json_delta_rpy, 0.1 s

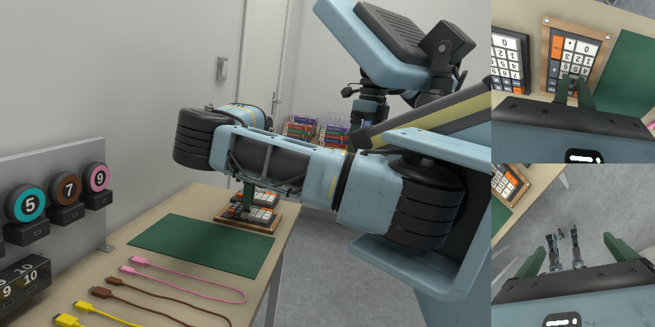R 331 -156 233, 0 0 -100, 0 -100 0, 110. L 524 61 49, 0 0 -100, -43 90 0, 17. Base. Camera -35 717 398, 64 -72 -27, -73 -68 10

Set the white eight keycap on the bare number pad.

{"left": {"position": {"x": 0.0, "y": 0.0, "z": -2.0}, "grip": 0.00}}
